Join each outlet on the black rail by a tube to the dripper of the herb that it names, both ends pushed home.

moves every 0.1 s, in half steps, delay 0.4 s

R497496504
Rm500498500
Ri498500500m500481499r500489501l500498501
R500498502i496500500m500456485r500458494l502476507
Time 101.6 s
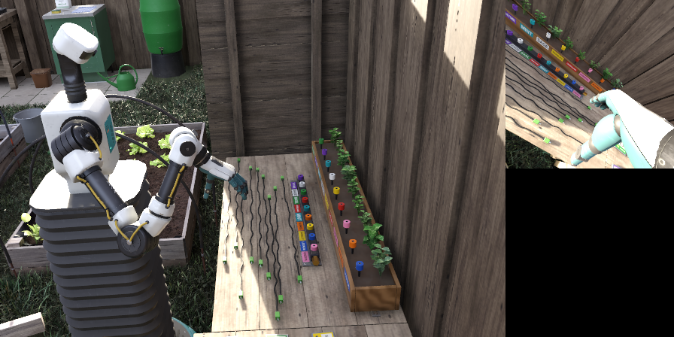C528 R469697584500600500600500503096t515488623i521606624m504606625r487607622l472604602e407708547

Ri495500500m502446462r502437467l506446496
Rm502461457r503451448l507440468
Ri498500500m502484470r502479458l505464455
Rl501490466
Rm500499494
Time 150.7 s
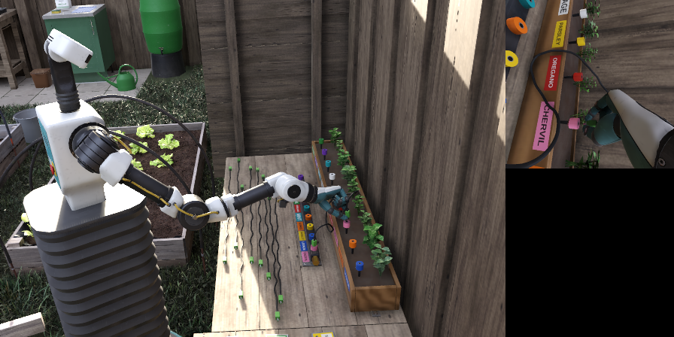C528 R564730595564569466558485580000t513537624i517558625m507545562r490543556l478542551e443707577

hold
hold
hold
hold
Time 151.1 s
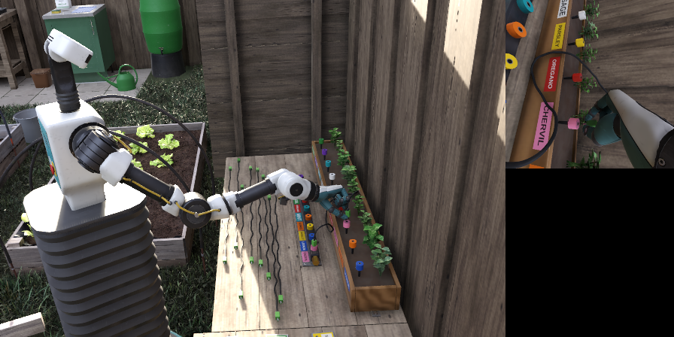C528 R564729594562571468558486581000t513537624i517558625m507545562r490543556l478542551e444705577

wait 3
R498492502
R495486503
R495472505
R488458508
R467446524
R441446539504502501500
R422462549511508504500
R416478550519512506500
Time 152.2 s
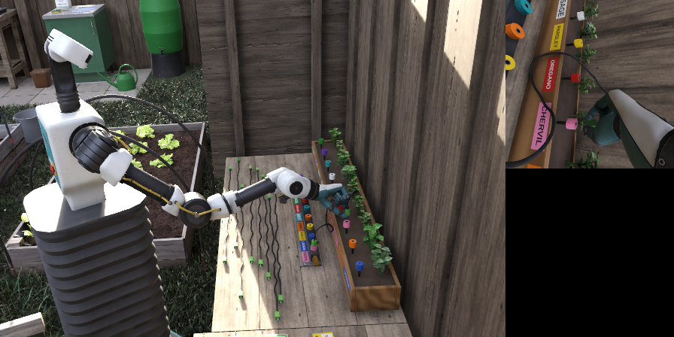C528 R564726595562571468558486581000t513537624i517558625m507545562r490543556l478542551e444705577

R418498548525516509500
R424508541526518512500
R427514538528520512500
R427514536529520510500
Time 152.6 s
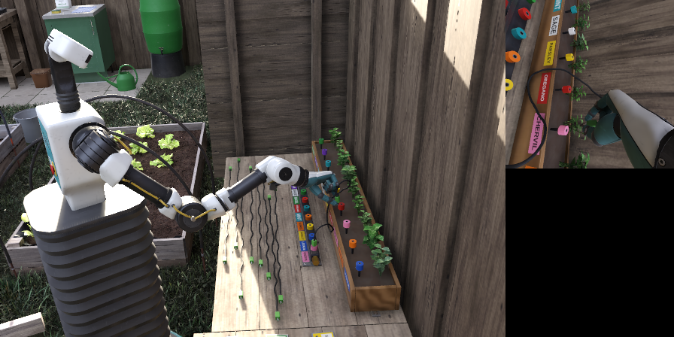C528 R552718603560574469560483578000t513537624i517558625m507545562r490543556l478542551e437712579

R427514538529520510500
R432512535527518510500
R445510527521514508500
R461508519515510507500
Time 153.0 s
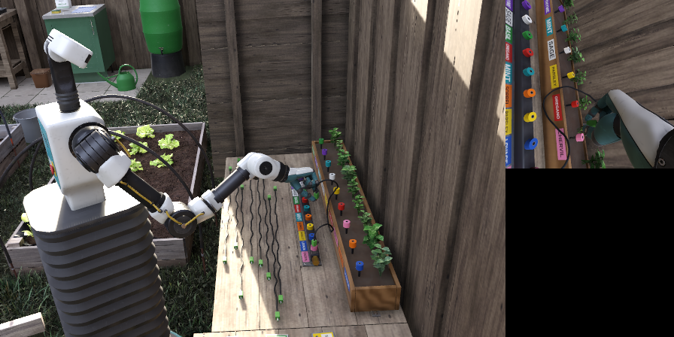C528 R537720611551583477571474565000t513537624i517558625m507545562r490543556l478542551e427719583

R480502510507506504500
hold
R498496502
hold
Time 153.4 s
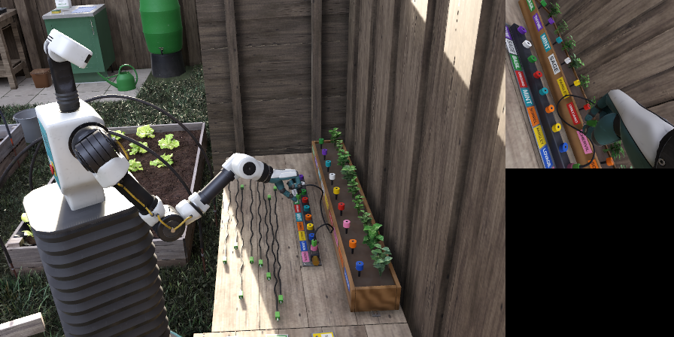C528 R524723618543589486580469552000t513537624i517558625m507545562r490543556l478542551e418724588

hold
B501501504
B503503516
B506506532
R499498506500500500500 B508509547
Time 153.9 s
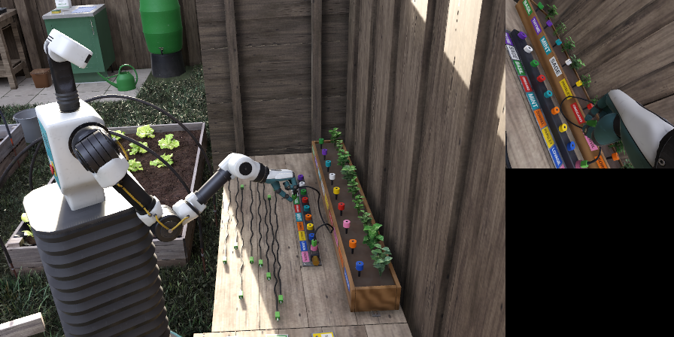C528 R523724618542590488581469550000t513537624i517558625m507545562r490543556l478542551e417724588

R501498506 B511512559
B512514568
B512515570
B512514568
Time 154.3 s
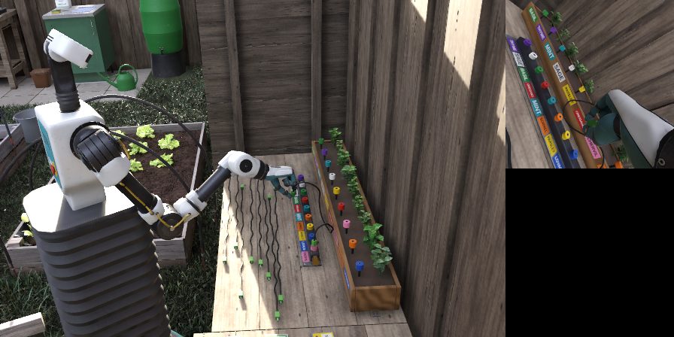C528 R522723631543590491578469555000t513537624i517558625m507545562r490543556l478542551e419724597

B511512560
B509510549
B506507534
B503503518
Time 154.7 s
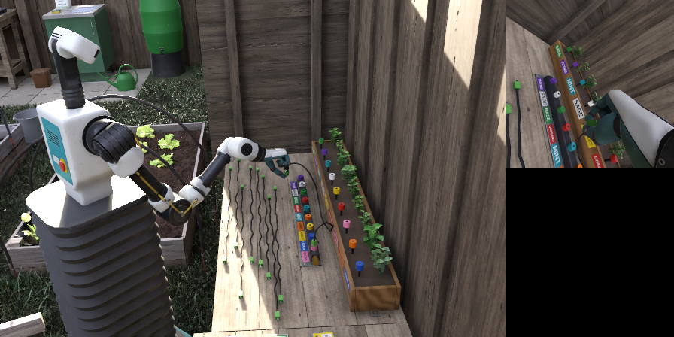C528 R516724671544590499565469569000t513537624i517558625m507545562r490543556l478542551e422724617

R496496497
hold
hold
hold
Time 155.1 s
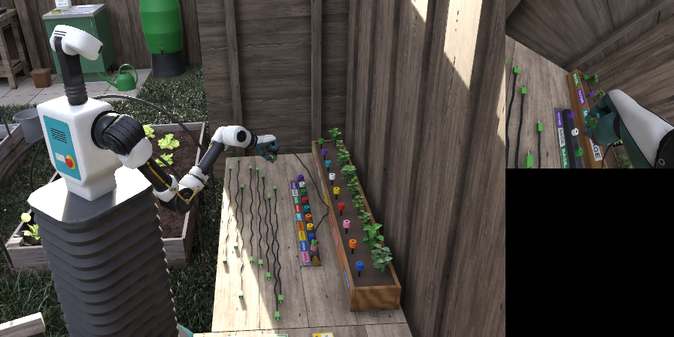C528 R508724696544590505556469577000t513537624i517558625m507545562r490543556l478542551e422724628

hold
R499502506505504505500
R502506509510510510500
R508512512517514516500
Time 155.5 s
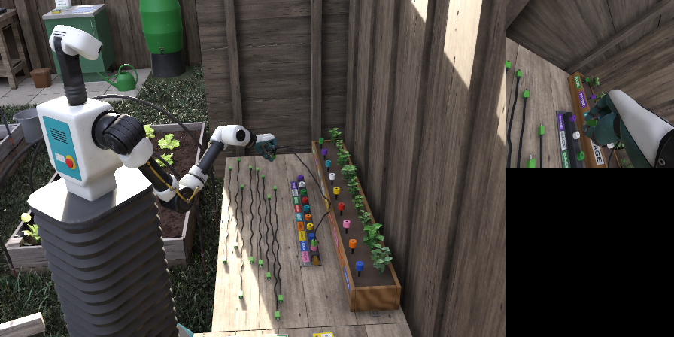C528 R508724695543590505556469577000t513537624i517558625m507545562r490543556l478542551e422724628

R509516516523518519500
R510520520524522521500
R508520522526522524500
R508520522526522524500
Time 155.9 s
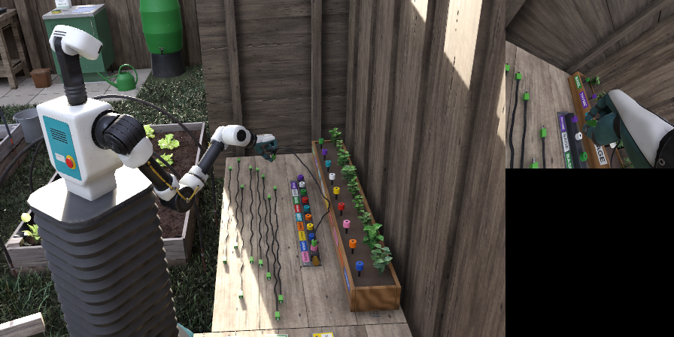C528 R508725697539592507561468573000t513537624i517558625m507545562r490543556l478542551e423723628

R510520520526522522500
R510522520526522522500
R508522520526522524500
R508520520526522524500
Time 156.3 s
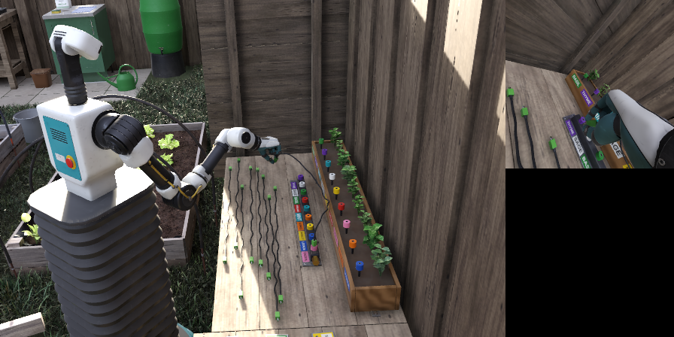C528 R510730702526595519575468557000t513537624i517558625m507545562r490543556l478542551e425722629

R510520520526522524500
R510522520524520521500
R508524520524520521500
R508522520526522524500
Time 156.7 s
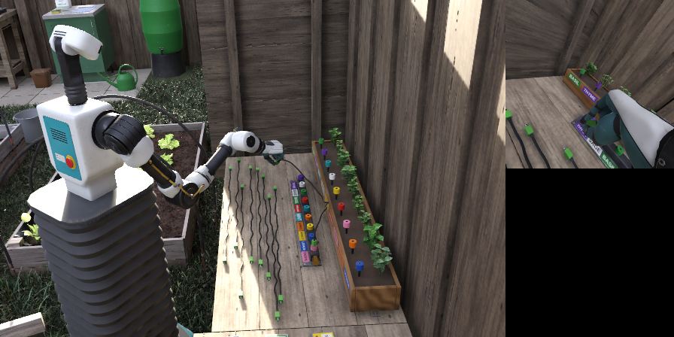C528 R512736707513593535589474536000t513537624i517558625m507545562r490543556l478542551e427721631

R508522520526522524500
R508526522526522524500
R507534524524520521500
R504554531517516516500
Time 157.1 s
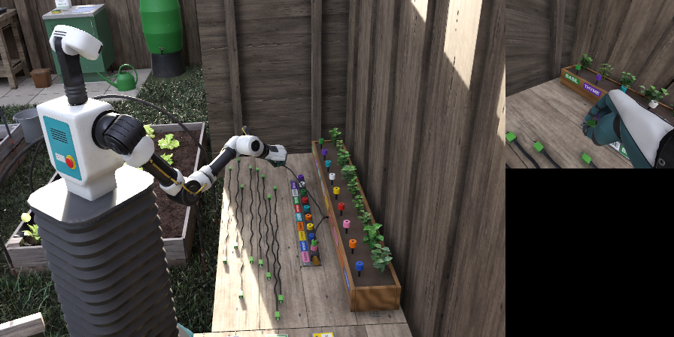C528 R514740712505588547596483521000t513537624i517558625m507545562r490543556l478542551e429719632

R501576537510510510500
R496574530505504505500
R497554516
R497526504
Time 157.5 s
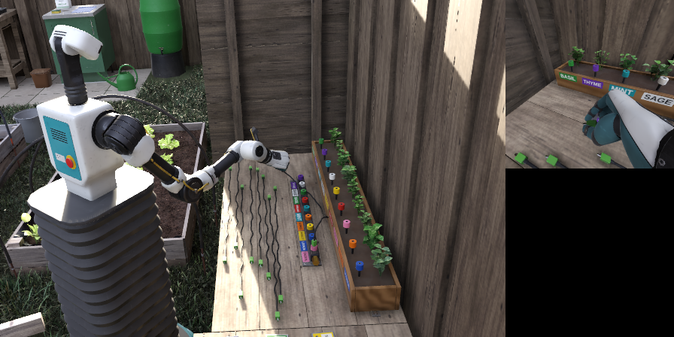C528 R516747717499579562600497505000t513537624i517558625m507545562r490543556l478542551e430717635

hold
hold
hold
hold
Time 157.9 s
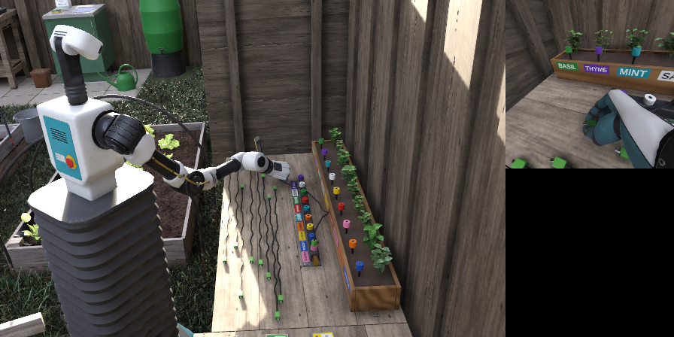C528 R516761722498577564600501502000t513537624i517558625m507545562r490543556l478542551e431714639

hold
R500496498
hold
hold
hold
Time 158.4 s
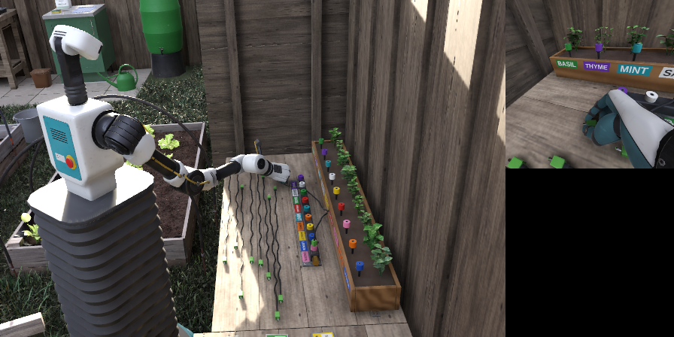C528 R516761722498577564600500502000t513537624i517558625m507545562r490543556l478542551e431714639

Rt505524490i504476489m500499501l500499500
Rt503512496i501488495m499501503r500500503l501498503
Rt502498500i500501500m499499509r500498508l501498506
Rt501493500i499506500m500499507r500499506l501498507
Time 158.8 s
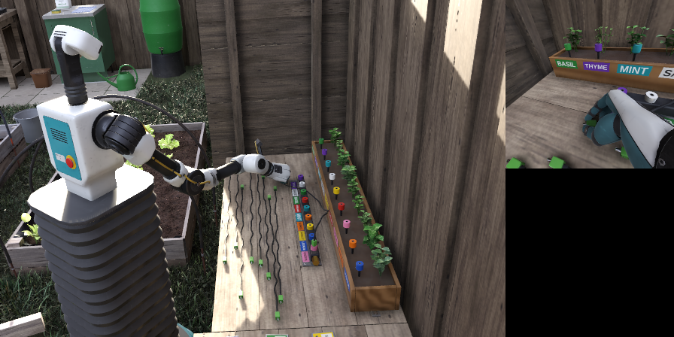C528 R517761722498577564600500502000t513537624i517558625m507545562r490543556l478542551e431714639

Rt502492500i499506500l500499506
Rt501493501i499505500m500500502r500500502l501499503
Rt501498500i500502500m500500502r500500502l500500502
Rt500500501m500500502
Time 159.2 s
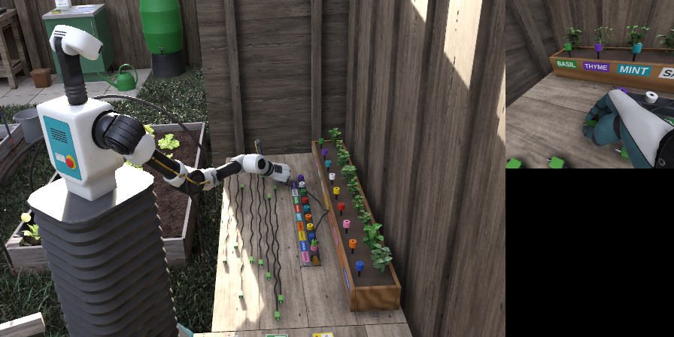C528 R517761722498577564600500502004t514534624i516561625m506544570r490541563l479539557e431714639

Rt500501500m500500502r500499501l500501500
Rr500499501
Rm500500502
R496494499
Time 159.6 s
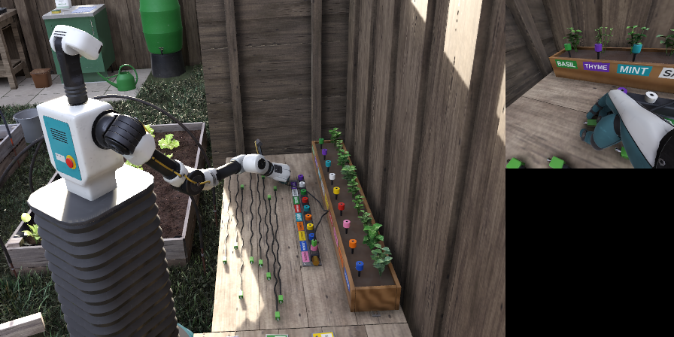C528 R517761722498577564600500502011t515528624i515565625m507544572r490541565l478539560e431714639

R497490493
R495484483
R497476467
R498468453
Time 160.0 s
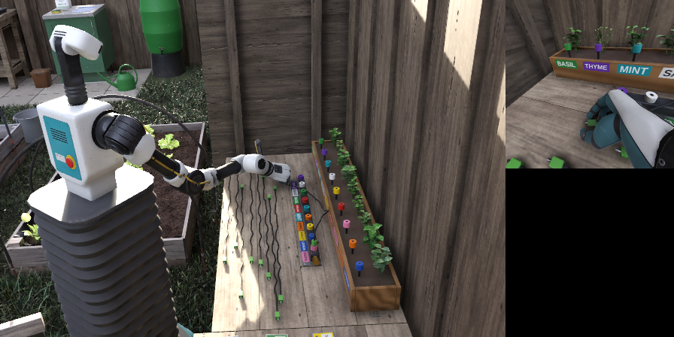C528 R517761722498577564600500502011t515529624i515565625m507544574r490540566l479539560e431714639

R498466451
R498470461
R497480477
R498490491
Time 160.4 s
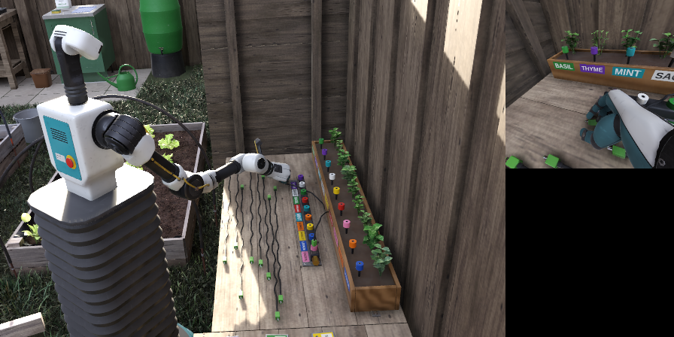C528 R517757716499577564600500502011t515529624i515565625m507544575r490540566l479539560e430718633

R498496498
hold
hold
hold
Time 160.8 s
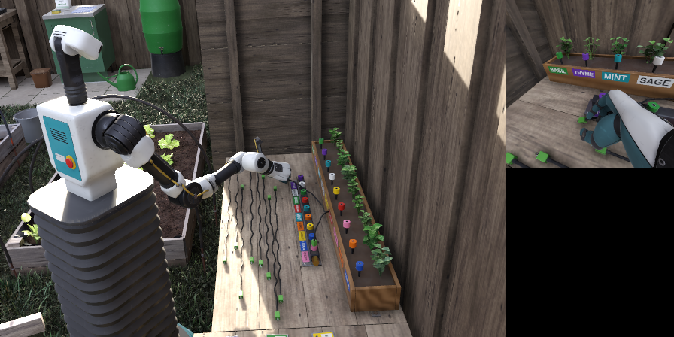C528 R517753710499577564600500502011t515529624i515565625m507544575r490540566l479539560e430720628

hold
R496496499
R498496502498500498500
R499496506491498494500
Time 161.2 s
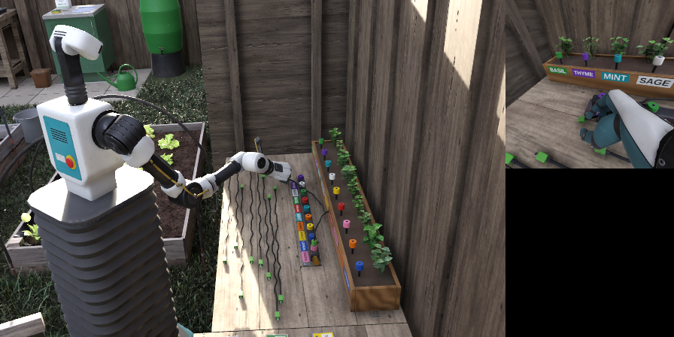C528 R517753710498577564600500502011t515529624i515565625m507544575r490540566l479539560e430720628

R500496510484494490500
R501496515474492486500
R502498519468490485500
R502496521467490483500
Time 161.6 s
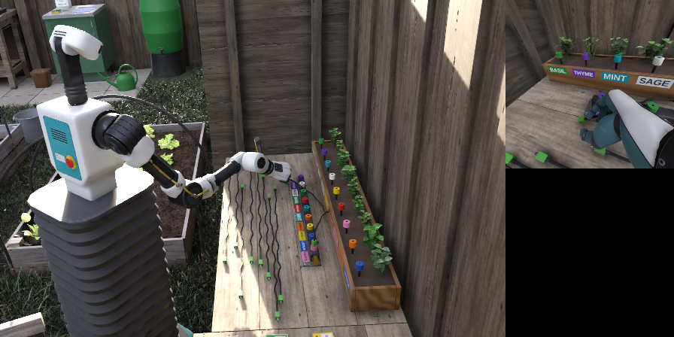C528 R517753711499578562600499502011t515529624i515565625m507544575r490540566l479539560e430720629

R502496519467490483500
R502498521467490483500
R504498521467488483500
R502500521467488483500
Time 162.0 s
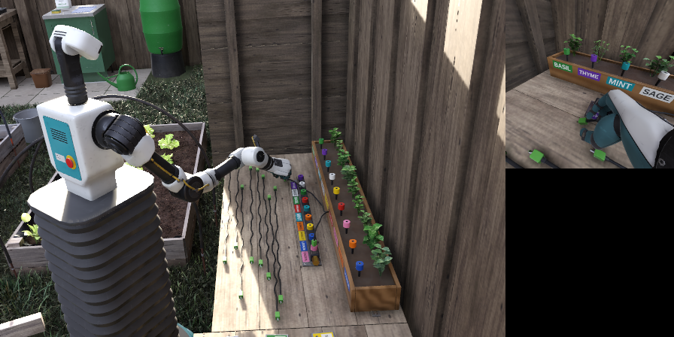C528 R518754714504589545599490510011t515529624i515565625m507544575r490540566l479539560e430716636

R503504515468490485500
R504514509476492487500
R507522504484494490500
R507526495
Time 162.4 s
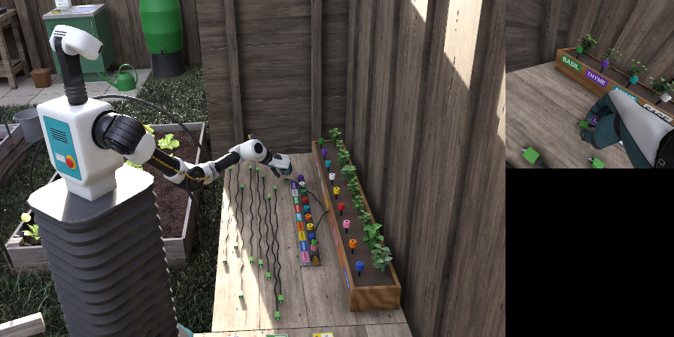C528 R519755717514597522596481523011t515529624i515565625m507544575r490540566l479539560e431710645

R506518493
hold
hold
R496496499
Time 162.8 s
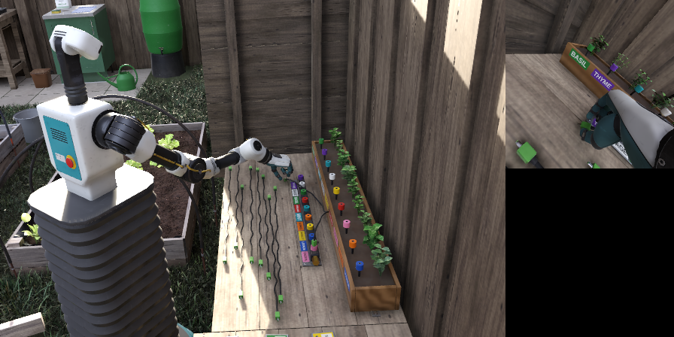C528 R521759718518598512594479528011t515529624i515565625m507544575r490540566l479539560e433706649

hold
hold
R498498498502500500500
R500498498506502501500
hold
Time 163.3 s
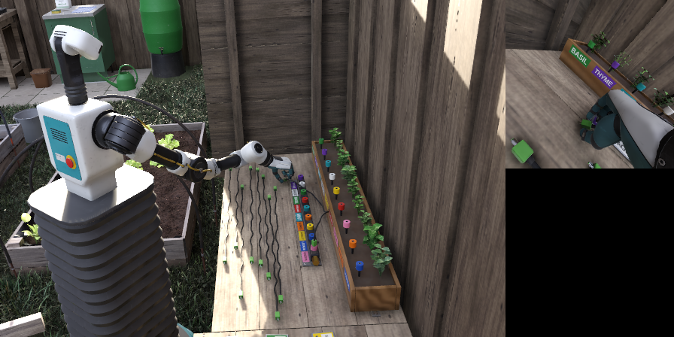C528 R522761717518598513594479528011t515529624i515565625m507544575r490540566l479539560e433706648

hold
hold
R498496498t500505500i500496500
R497494495
Ri500496500
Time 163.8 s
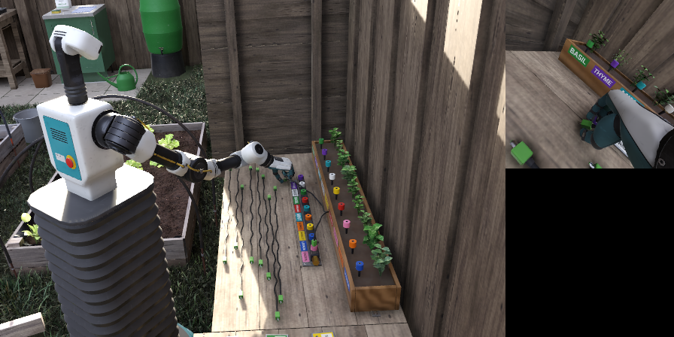C528 R522761717518597515594479526011t515529624i515565625m507544575r490540566l479539560e434706648

Rt499504500i500496500
Rt499504500i500496500
Rt500502500
R498496500t501509497i501490497m500500498r500500499l500500499
R498492500t502520492i503481492m500500497r500500497l500500497
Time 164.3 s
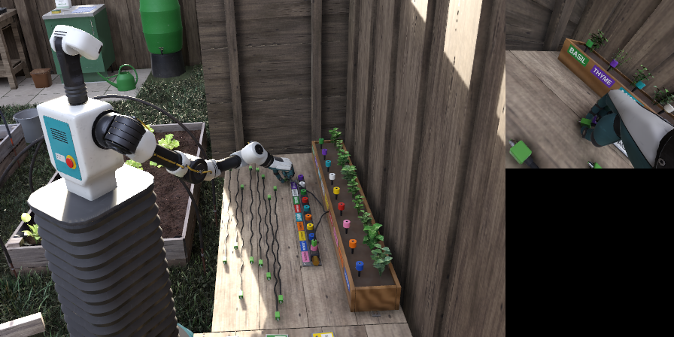C528 R522761716518597515594479526004t515533624i515561625m507544575r490540566l479539560e433707647

R498474498t503527487i505474487m500500497l501500497
R497452495t503526488m500500497r500500497
R497426483500498498500t504527488i505474488m500500497r500500497l501501498
R496410469496496497500m500500497l501500498
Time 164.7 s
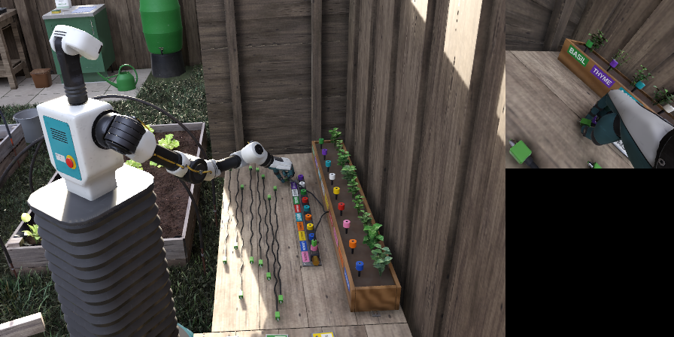C528 R522761716518597515594479526001t515535624i516559625m507544573r490540565l478540559e433707647

R489406453491488494500m500500497r500500497l500500498
R480420447484478490500
R473438445480472488500m500500497r500501497l500500498
R472448447478472487500
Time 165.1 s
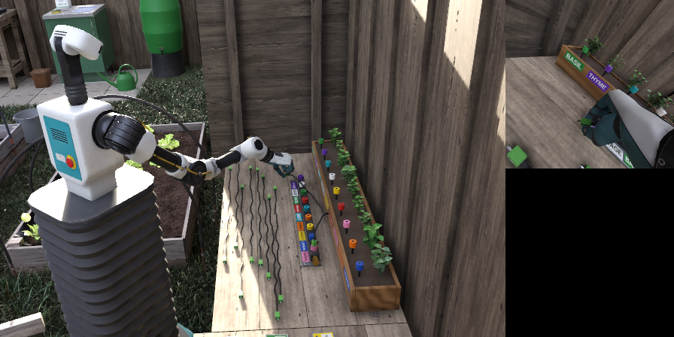C528 R522750714518597515594478527000t515536624i516558625m507544570r490540561l479540556e432710644

R472456449478472487500m500500497l500501498
R472458449477470485500
R471458451477470485500m500501498r500501499
R473460454480474488500
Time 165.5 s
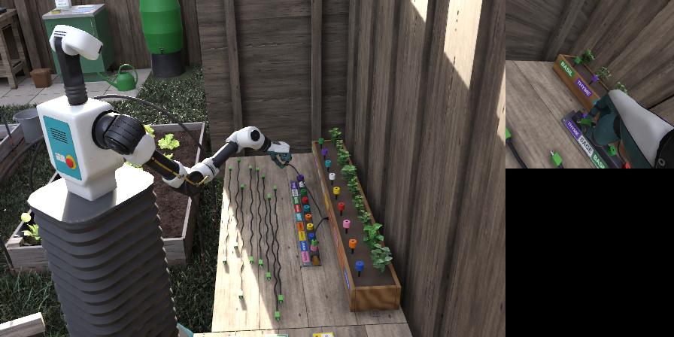C528 R519736703523597508587476543000t515536624i516558625m507544566r490541558l479540553e429717636

R478466461484478490500r499501499l500501499
R483476472487484493500
R489486485
hold
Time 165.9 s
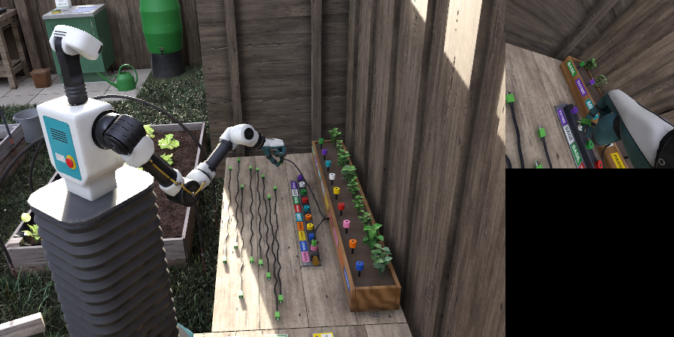C528 R514728693533594498573476564000t515536624i516558625m507545563r490542557l478541552e427721629

R498496502500500500500
hold
R498496500
hold
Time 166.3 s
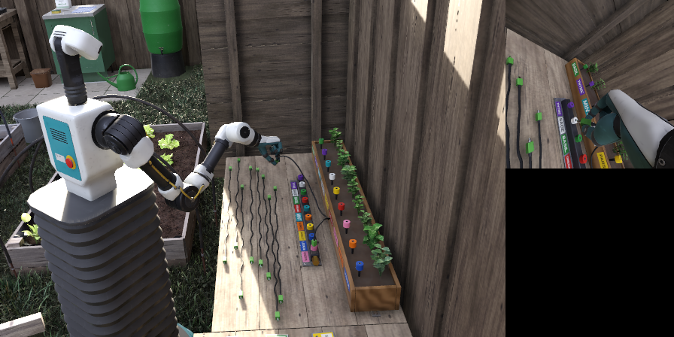C528 R512724688537593495566478572000t515536624i516558625m507545563r490542556l478542551e427722626

B500500499
B498498491
B496495476
B493492459
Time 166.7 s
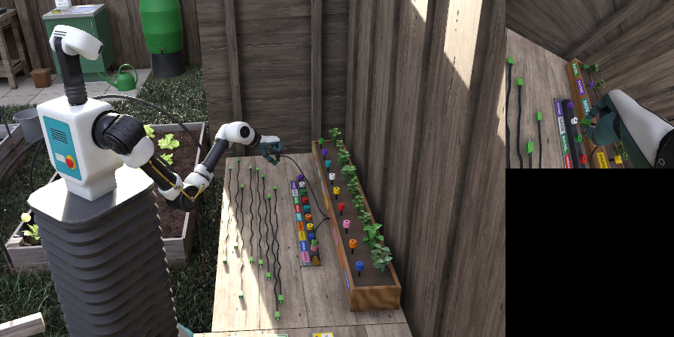C528 R512724688537593495566478572000t515536624i516558625m507545563r490542556l478542551e427722626

B491490445
Rt506527489r500501500 B489488435
B488487430
B487487431
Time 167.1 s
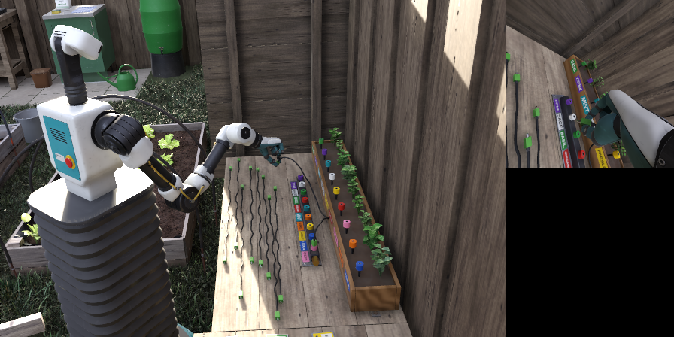C528 R515724680536593493569478569000t515536624i516558625m507545563r490542556l478542551e428722619

B489488437
B491490448
B494493461
B496496479
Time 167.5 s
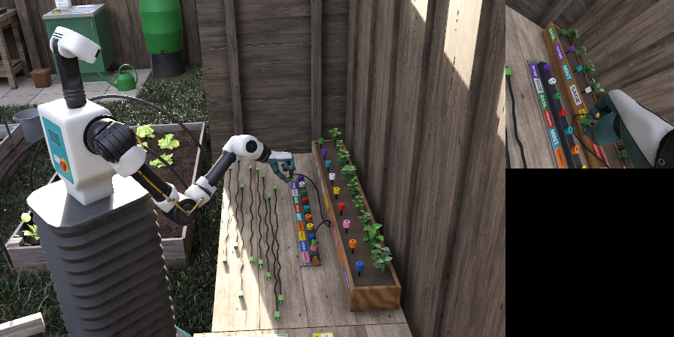C528 R523724641534593487581478554000t516536624i516558625m507545563r490543556l478542551e426722598

hold
hold
hold
hold
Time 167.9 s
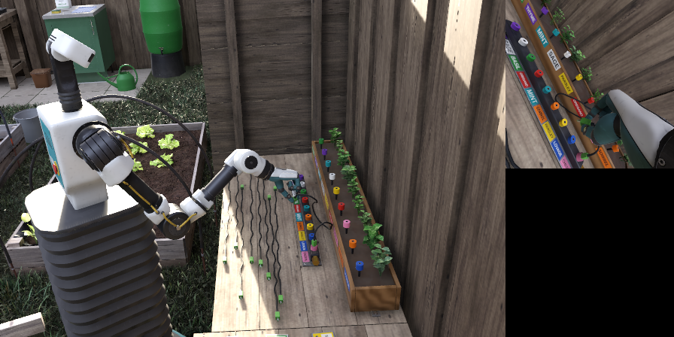C528 R524724613532593482588477542000t516536624i516558625m507545563r490543556l478542551e423722587

hold
hold
hold
hold
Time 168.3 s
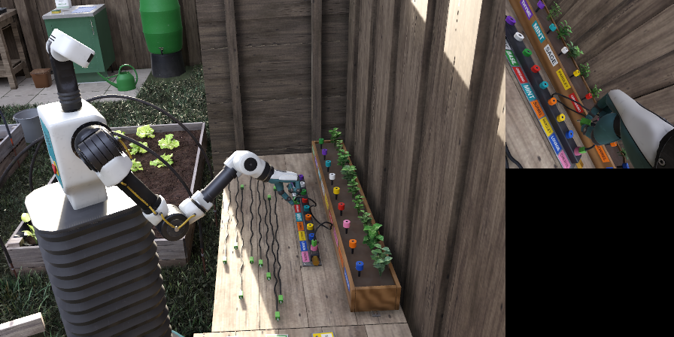C528 R524724613532593482588478542000t516536624i516558625m507545563r490543556l478542551e423722587

hold
R507492493494494499500
R520488482489488496500
R535482470483480494500
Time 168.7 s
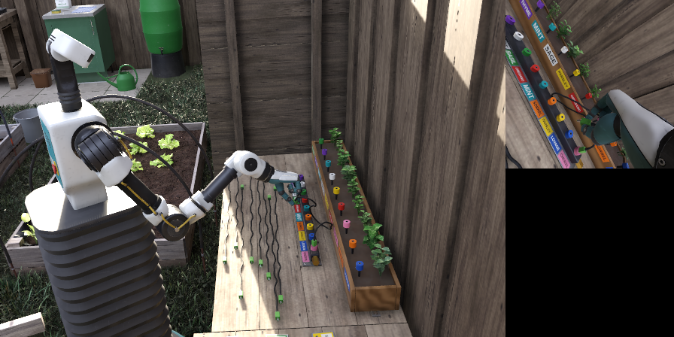C528 R524724612532593482588478542000t516536624i516558625m507545563r490543556l478542551e423722586

R543480462479476494500
R547476459475472493500t503527488
R548476457473472490500
R550474457473470490500
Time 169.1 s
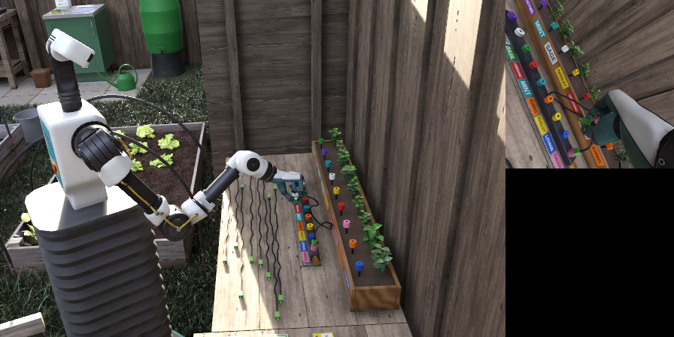C528 R529723609536591478584479550000t516536624i516558625m507545563r490543556l478542551e427721583

R554478458475472491500
R567486461477474493500
R582498468479478494500
R594514479487486495500
